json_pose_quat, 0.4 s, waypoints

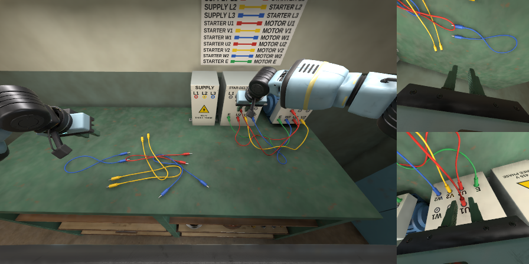R 701 -212 969, 49 0 -87, 2 100 2, 26. L 499 378 1008, 49 9 -87, -20 98 -1, 25. Base. Head 0 46. Camera 179 0 1347, 70 0 -72, 0 -100 0
{"right": {"position": [0.701, -0.212, 0.969], "rotation": [0.254, 0.014, 0.967, 0.006], "gripper": 0.026}, "left": {"position": [0.499, 0.378, 1.008], "rotation": [0.258, -0.101, 0.961, 0.022], "gripper": 0.025}, "base": [0.000, 0.000, 0.000], "head": [0.000, 0.801]}

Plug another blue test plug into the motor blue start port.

{"right": {"position": [0.633, -0.190, 1.006], "rotation": [0.253, -0.062, 0.965, 0.027]}, "left": {"position": [0.499, 0.377, 1.008]}}
